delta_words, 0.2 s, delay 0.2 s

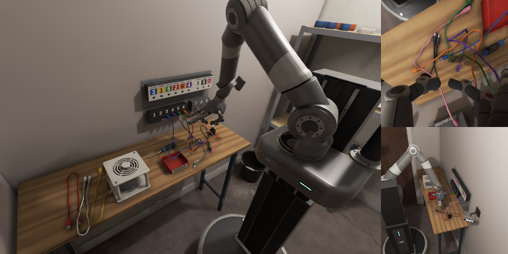R 155 587 944, -19 97 13, -98 -18 -13, 14, tips 0 -20 158, 30 125 157, 0 18 160, -30 124 157. Base. Camera 1562, 4 55 84, 100 -7 0

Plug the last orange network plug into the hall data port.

R right 10 down 7 near 2 tipaway 2 ccw 28 tipright 6 open 1t500500500i500500500m500500500r500500500 B500500500
